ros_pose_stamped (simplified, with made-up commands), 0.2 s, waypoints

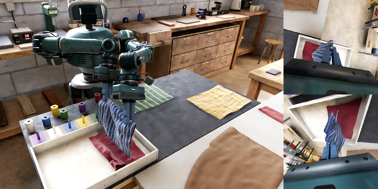R 574 22 215, 47 -19 -86, -33 87 -37, 2. L 734 79 211, 55 -14 -82, 33 -87 37, 8. Base. Camera 1304 -38 651, -83 24 -50, 26 96 2
right_pose: {position: {x: 0.5738, y: 0.0222, z: 0.2146}, orientation: {x: -0.209, y: 0.942, z: -0.150, w: 0.217}}
right_gripper: {position: 0.0022}
left_pose: {position: {x: 0.7336, y: 0.0795, z: 0.2110}, orientation: {x: 0.930, y: 0.215, z: 0.265, w: 0.136}}
left_gripper: {position: 0.0080}
base: {forward: 0.0000, left: 0.0000, turn_left: 0.000}

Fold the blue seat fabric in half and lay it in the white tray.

right_pose: {position: {x: 0.5733, y: 0.0220, z: 0.2150}, orientation: {x: -0.209, y: 0.942, z: -0.150, w: 0.218}}
right_gripper: {position: 0.0008}
left_pose: {position: {x: 0.7333, y: 0.0793, z: 0.2114}, orientation: {x: 0.930, y: 0.215, z: 0.266, w: 0.136}}
left_gripper: {position: 0.0067}
base: {forward: 0.0083, left: -0.0308, turn_left: -0.001}
